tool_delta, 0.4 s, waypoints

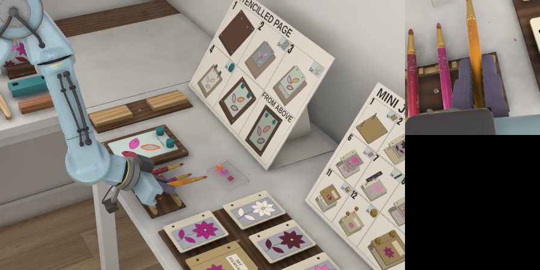R -64 886 1060, 77 55 33, 44 -8 -90, 10. Camera 935, 1 58 82, 100 -2 0

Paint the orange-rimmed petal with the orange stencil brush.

R530489515483475493490
